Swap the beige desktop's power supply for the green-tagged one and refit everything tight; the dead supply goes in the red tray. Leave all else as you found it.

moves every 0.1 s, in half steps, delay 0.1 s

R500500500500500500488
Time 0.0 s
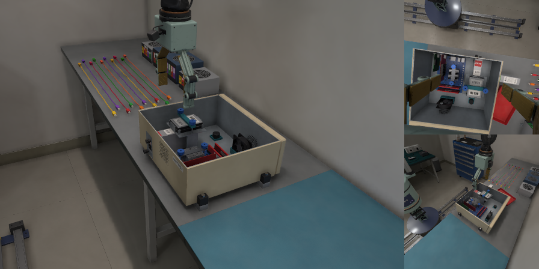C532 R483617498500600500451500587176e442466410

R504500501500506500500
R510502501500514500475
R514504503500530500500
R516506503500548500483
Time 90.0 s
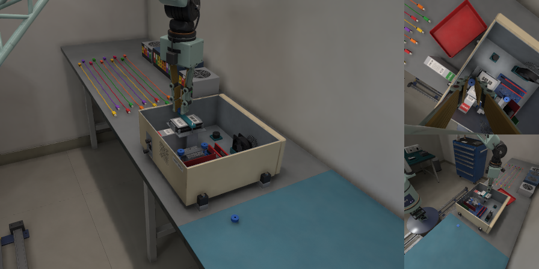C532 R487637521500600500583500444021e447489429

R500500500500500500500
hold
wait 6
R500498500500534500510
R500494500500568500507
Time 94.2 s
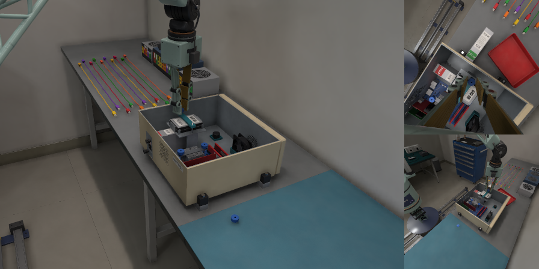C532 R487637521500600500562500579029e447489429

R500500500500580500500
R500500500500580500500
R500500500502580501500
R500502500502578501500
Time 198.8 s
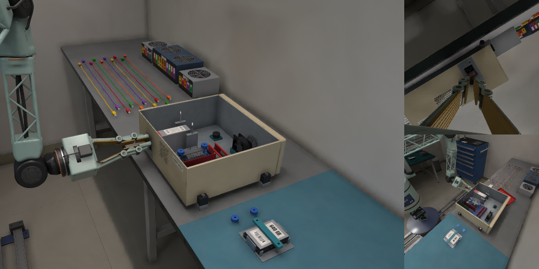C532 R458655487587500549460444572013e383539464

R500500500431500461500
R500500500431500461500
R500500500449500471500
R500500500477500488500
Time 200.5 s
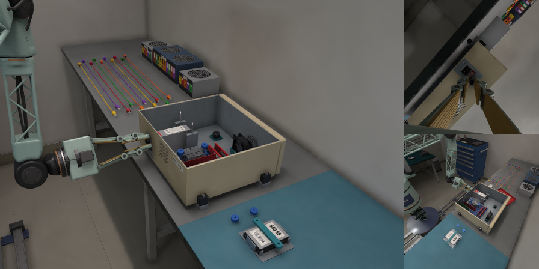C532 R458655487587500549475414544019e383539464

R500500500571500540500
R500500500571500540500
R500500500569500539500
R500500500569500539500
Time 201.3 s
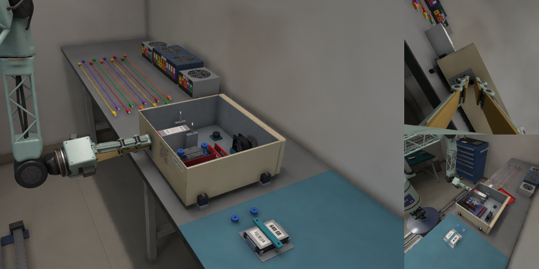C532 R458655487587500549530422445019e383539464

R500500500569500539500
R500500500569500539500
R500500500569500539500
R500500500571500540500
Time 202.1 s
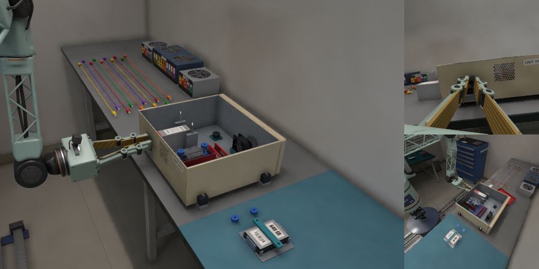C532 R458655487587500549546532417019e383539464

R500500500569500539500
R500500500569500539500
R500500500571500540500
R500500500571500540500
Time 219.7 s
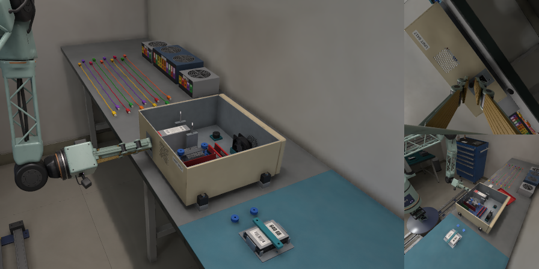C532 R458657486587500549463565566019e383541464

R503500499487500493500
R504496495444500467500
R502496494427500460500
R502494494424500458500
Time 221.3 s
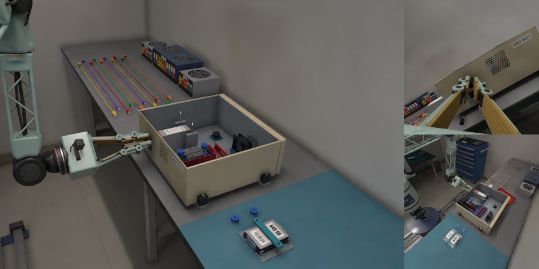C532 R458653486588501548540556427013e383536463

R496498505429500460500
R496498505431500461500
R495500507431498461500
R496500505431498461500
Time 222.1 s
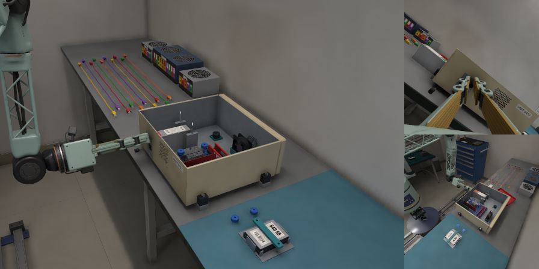C532 R457653489588500548539442429013e381536463

R497506503431500461500
R499506504431500461500
R499506502430498463500
R499508502429500460500
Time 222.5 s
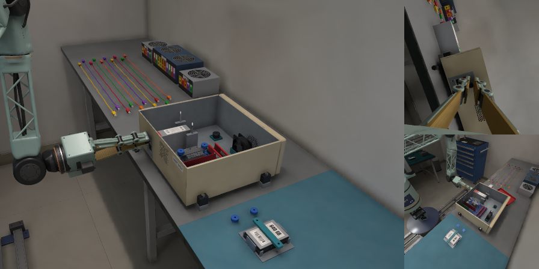C532 R456654489587500549516406470013e381538463

R499508502427502460500
R500508500427500460500
R501508498427498461500
R501508498427498460500
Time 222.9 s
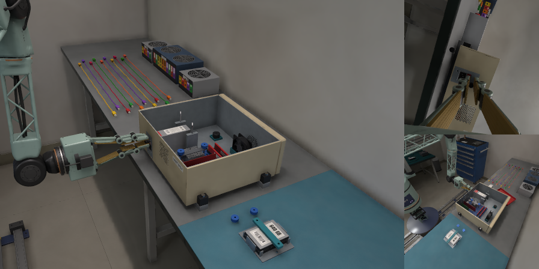C532 R456656489588499548487404523013e381539464

R501506496427502460500
R499506496427502460500
R498506493427500461500
R499504491427500460500
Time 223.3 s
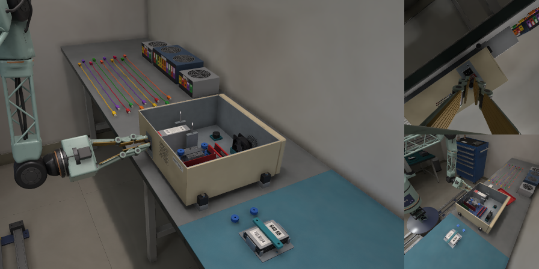C532 R457657489587500549462438569013e381541464

R497504490427502460500
R497502490431502461500
R494502492452500473500
R494502494481500489500
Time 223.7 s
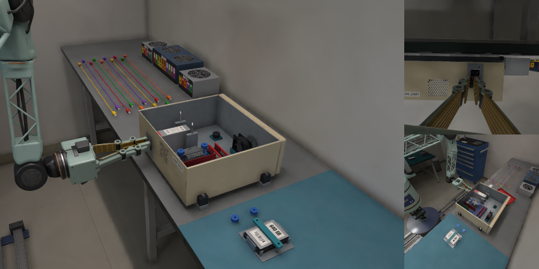C532 R457658487587500549451495587013e382541465

hold
hold
R490502499532500518510
R489500502562500535506
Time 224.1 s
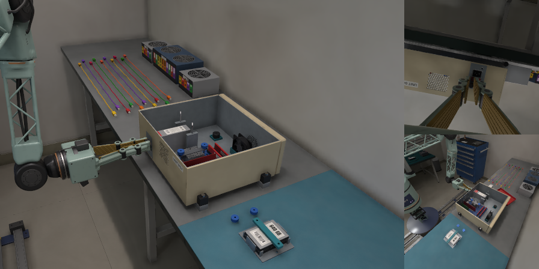C532 R457658487587500549451506587013e382541465

R489500502574500543500
R494498504574500543500
R500496506573500540500
R498494506573500540500
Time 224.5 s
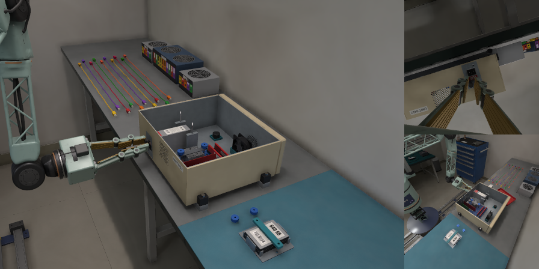C532 R455658488587500549458450576019e380541464

R499494504573500540500
R499492504573500540500
R501492504572500542500
R499492502572500542500
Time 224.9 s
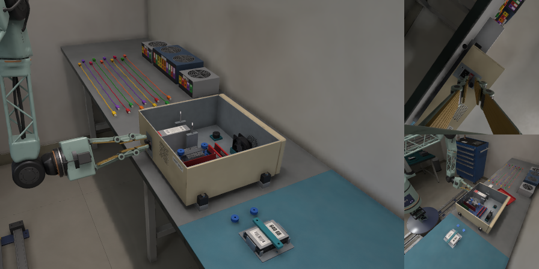C532 R455656489587500549480409536019e380540464

R500492500571500540500
R500492500571500540500
R503492499571500540500
R503494497569500539500
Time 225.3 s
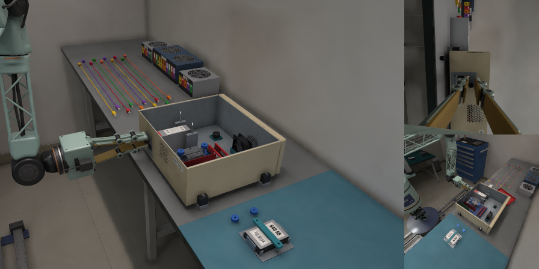C532 R455655489587500549510402483019e380537463

R503496497569500539500
R501494496571500540500
R503494497571500540500
R504496495569500539500
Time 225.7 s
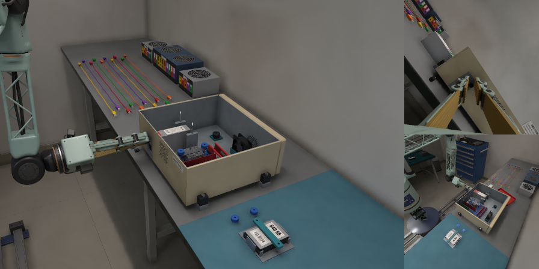C532 R456653489587500549536431437019e381536463

R505496493569500539500
R503498492569502539500
R504500495571502540500
R504500495571500540500
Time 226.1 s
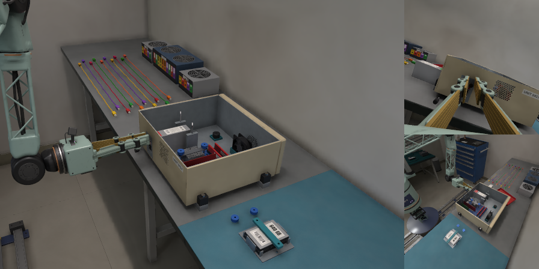C532 R457653487587500549548484414019e382535463

R505500493569500539500
R505502493569500539500
R504504495569502539500
R504506495569502539500
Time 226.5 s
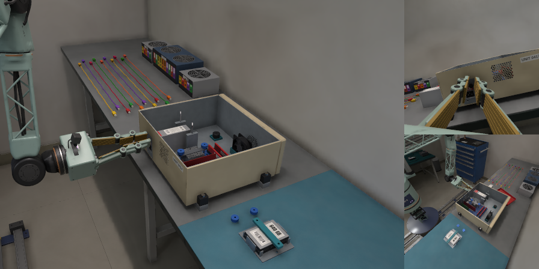C532 R457653486587500549544543421019e383536463

R501506496569500539500
R503506497571500540500
R503506497571500540500
R501508498569500539500
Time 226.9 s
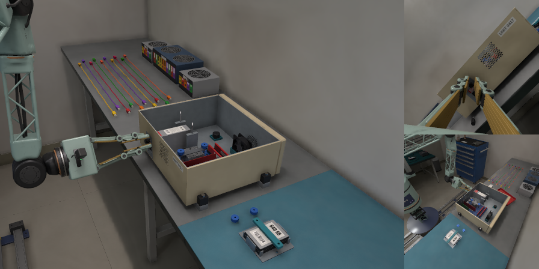C532 R458654485587500549524587457019e383537463

R501508498569500539500
R500506500569502539500
R501508503569502539500
R499508504571500540500
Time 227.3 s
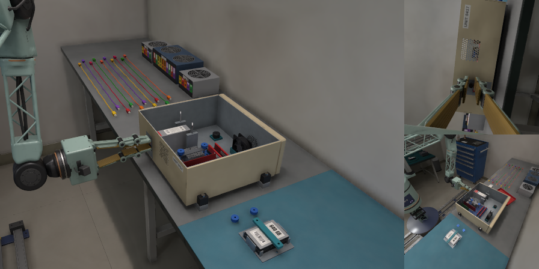C532 R458655485587500549496600507019e383539464

R499508504573500540500
R497506503573500540500
R499506504572500542500
R499504504570498542500
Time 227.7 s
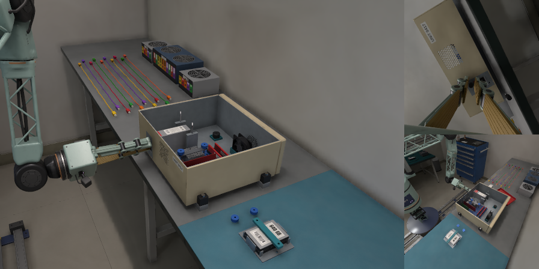C532 R458657486587499548469576557019e383541465

R499502504544498526490
R500500500487500493500
R502496494444500467500
R502494494427500460500
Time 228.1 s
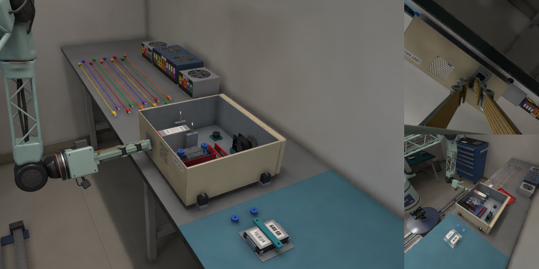C532 R458658486587500549459553574017e383541465

R501494496426500457500
R501494496428500458500
R501494498430500458494
R501492498429502460500
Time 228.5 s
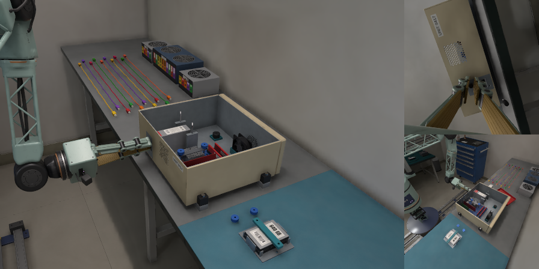C532 R459656485587500549482593533013e384540464

R500492500429502460500
R498494499431500461500
R497494501432498459500
R497494503432500459500
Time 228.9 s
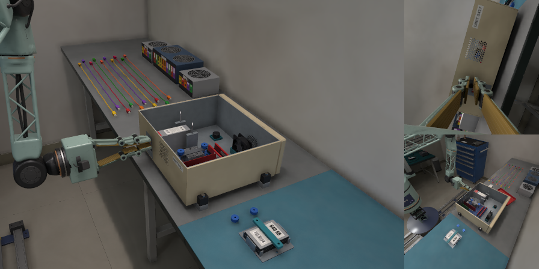C532 R459655485587501549510597480013e383537464

R497494503429500460500
R497494503429498460500
R496496505431498461500
R496496505432500459500
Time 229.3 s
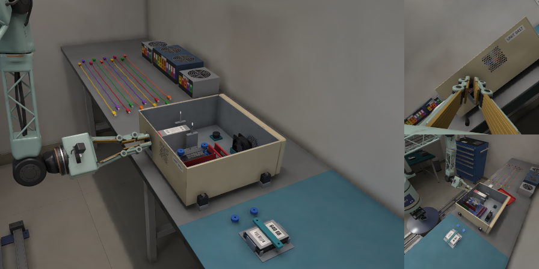C532 R458653486587501549536567435013e383536463

R496498505431500461500
R496498505431498461500
R495500507429498460500
R495500507429500460500
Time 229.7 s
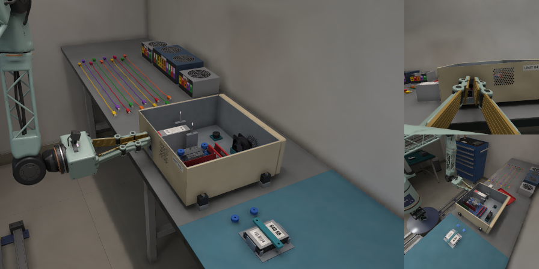C532 R457652487587500549548514413013e382536463

R495502507431498461500
R496502505431498461500
R498504506431500461500
R498504506429500460500
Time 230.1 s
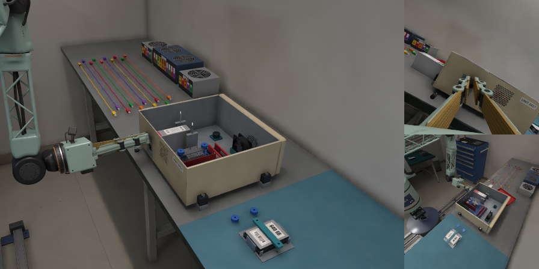C532 R456653488587500549542448425013e381536463

R496506505431500461500
R497506503430500463500
R499508502430500463500
R499506502431498461500
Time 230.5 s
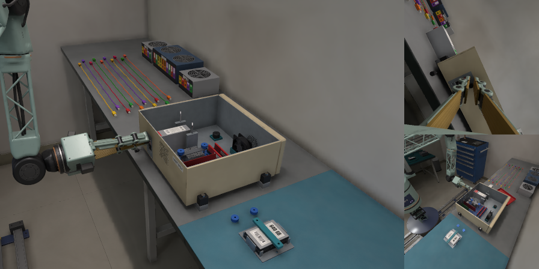C532 R456654489587500549523412458013e381537463

R499508502429498460500
R500508500429500460500
R501508498429500460500
R501506498427500460500
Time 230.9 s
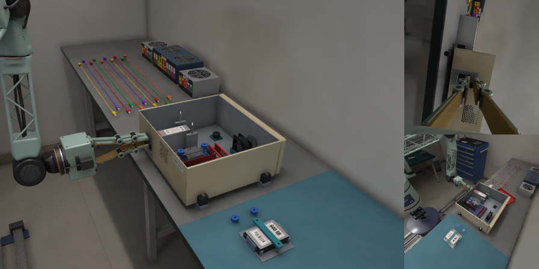C532 R456656489587500549494401510013e381539464

R503506497427500460500
R501506496427500460500
R500506494427500460500
R500504494430500458500
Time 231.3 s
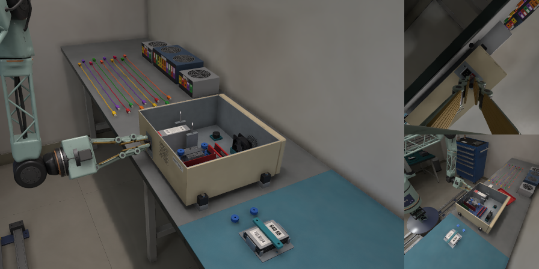C532 R456657489587500549467426559013e381540464

R500504494430500458500
R501504492427500460500
R499502491429500460500
R500500494452500473500
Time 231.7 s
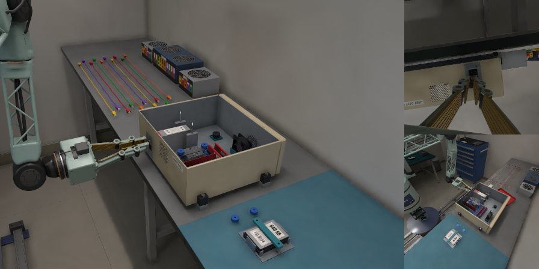C532 R456658487587500549452480585013e381541464

R501500498481502489500
hold
hold
R493500495
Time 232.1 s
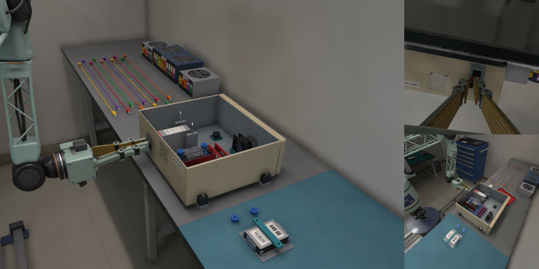C532 R456658487587500548452505587013e381541464

R487502493502498501500
R488504498511500506500
R494508504523500512500
R495508507539500522500
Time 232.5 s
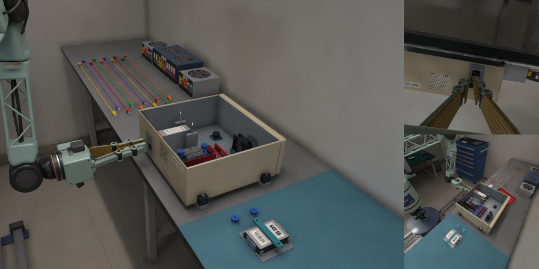C532 R454658486587500549451501587013e379542464

R495508507551500529500
R495506507560500534500
R495506507563498537500
R498504506563498537500
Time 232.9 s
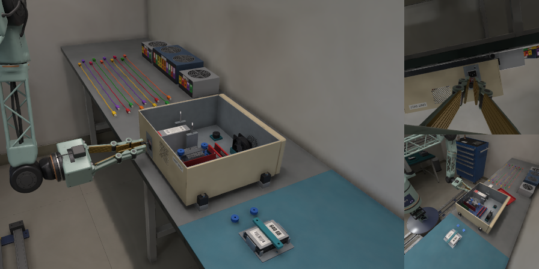C532 R453660487587500548455460580013e378544465

R498504506563498537500
R498506506563500537500
R496506505563500537500
R496506505565500538500
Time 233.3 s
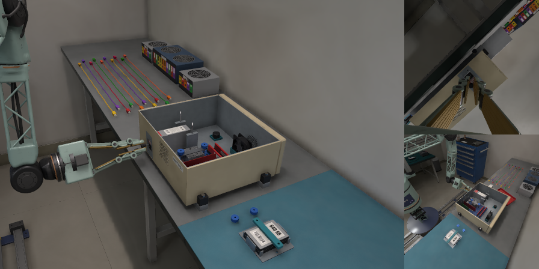C532 R453661489587500549472418549013e378544465

R496506505565500538500
R496506505566500536500
R498504506564500535500
R498504506563500537500
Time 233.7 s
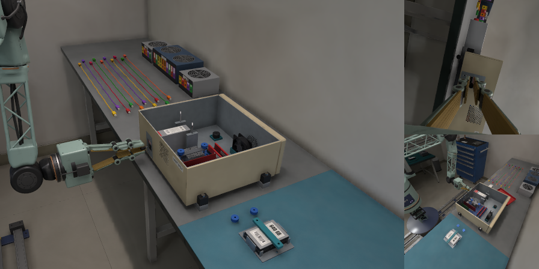C532 R452662490587500549498400503013e377546465

R499506504563498537500
R496506505565498538500
R496506505565500538500
R496506505565500538500
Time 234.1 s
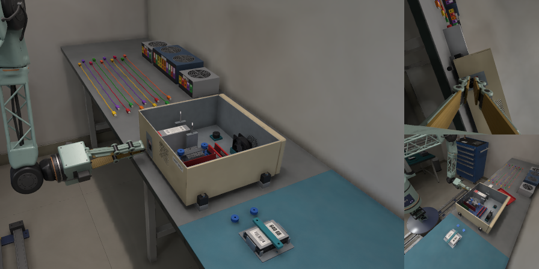C532 R452664491587500550525413457013e376547465

R498506506563500537500
R498506506563500537500
R496506505563500537500
R495508507560500534500
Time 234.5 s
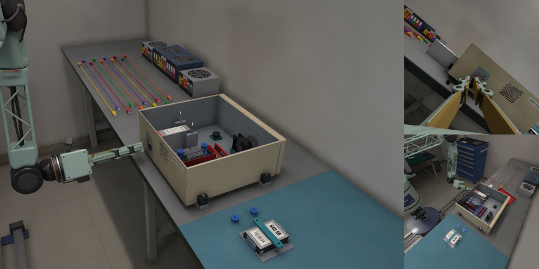C532 R451665492587500549544453423013e376548466

R497508508551500529500
R498510506535500521500
R499516504519498511500
R499530504509498505500
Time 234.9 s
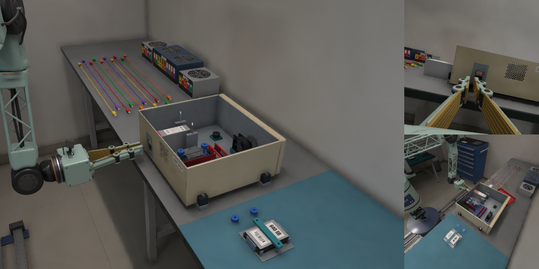C532 R450667493587500549549495413013e375550466

R501540504
R501532503
R502518501
R501508498499500502500
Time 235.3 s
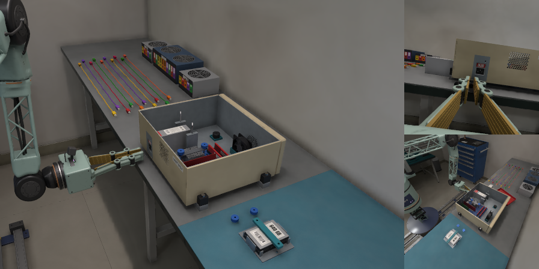C532 R450673494587499549549499413013e375557467

hold
hold
R500500500500500500500
hold
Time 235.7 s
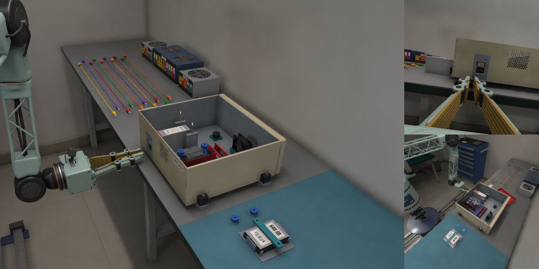C532 R450674494587499550550500413013e375558467

hold
hold
R500500500500500500512
hold
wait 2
